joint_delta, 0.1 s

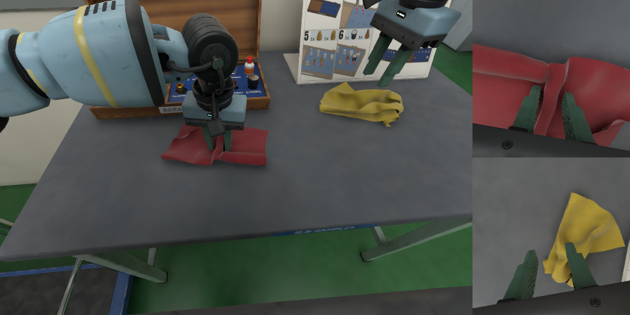R joints 146 45 -97 80 -78 100 -65, 592 -322 131, 0 -1 -100, 99 17 -1, 36. L joints 132 14 -94 89 -84 87 -116, 526 13 14, 0 0 -100, 19 98 0, 28. Torso joints 263. Base. Head -4 53. Camera 230 -5 355, 60 -4 -80, -7 -100 0

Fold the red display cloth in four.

R500499500499500500499500 L498500498500498498500490 B500500500
